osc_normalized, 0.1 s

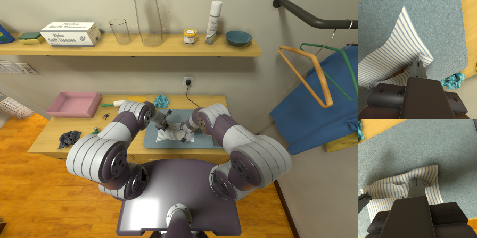R 426 -57 953, 44 1 -90, -16 -98 -8, 2. L 435 113 950, 27 1 -96, 71 68 20, 2. Base. Head 0 57. Camera 6 0 1725, 54 0 -84, 0 -100 0

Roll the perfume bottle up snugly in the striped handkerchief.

[0.039, -0.001, 0.000, 0.000, 0.000, 0.000, 0.97, 0.037, 0.000, 0.000, 0.000, 0.000, 0.000, 0.97, 0.000, 0.000, 0.000, 0.000, 0.000]
